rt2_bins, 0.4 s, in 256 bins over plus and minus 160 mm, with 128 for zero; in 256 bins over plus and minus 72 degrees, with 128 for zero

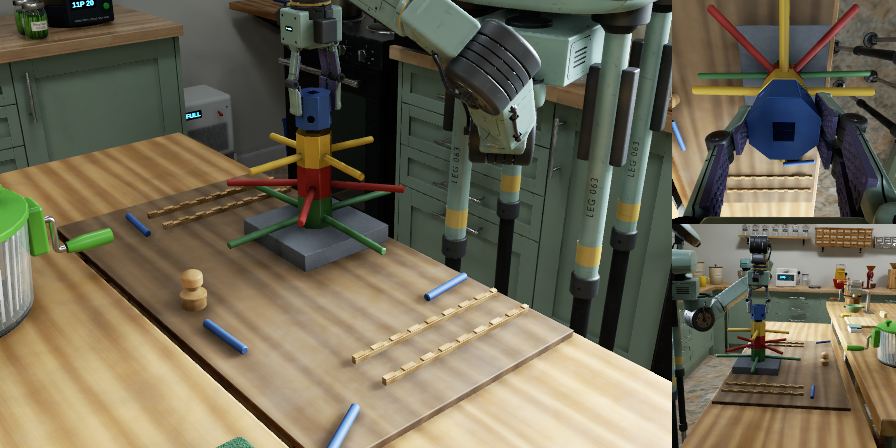R 472 -221 259, 0 1 -100, -97 26 0, 55. Base. Camera 1437 552 621, -72 -54 -43, -60 80 -1

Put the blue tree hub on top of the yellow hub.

0 128 128 121 128 128 128 155 128 128 128
